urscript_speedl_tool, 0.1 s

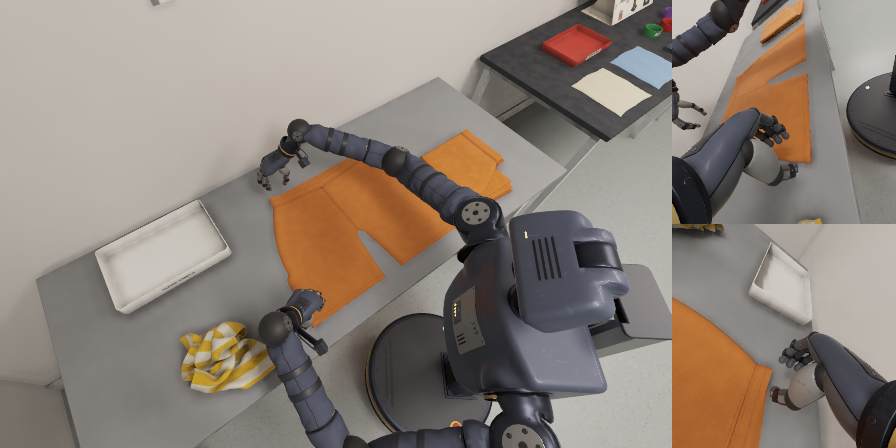R -202 916 711, 0 100 0, -94 0 -35, 39, tips 15 20 124, 21 74 126, 4 74 125, -12 75 122, -27 77 109. L -63 919 260, 0 100 0, -49 0 -87, 39, tips 15 -20 124, 21 -74 126, 4 -74 125, -12 -75 122, -27 -77 109. Base. Camera 1817, 0 86 52, 100 0 0

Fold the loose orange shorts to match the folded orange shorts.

speedl(in_tool([0.001, 0.036, 0.092, 0.02, 0.03, -0.17]), a=5) # right
rq_move(152) # right
set_thumb([0.000, 0.000, 0.000]) # right
set_index([0.000, 0.000, 0.000]) # right
set_middle([0.000, 0.000, 0.000]) # right
set_ring([0.000, 0.000, 0.000]) # right
set_little([0.000, 0.000, 0.000]) # right
speedl(in_tool([-0.003, -0.034, 0.075, 0.00, 0.00, 0.52]), a=5) # left
rq_move(152) # left
set_thumb([0.000, 0.000, 0.000]) # left
set_index([0.000, 0.000, 0.000]) # left
set_middle([0.000, 0.000, 0.000]) # left
set_ring([0.000, 0.000, 0.000]) # left
set_little([0.000, 0.000, 0.000]) # left
set_base([0.000, 0.000, 0.00])
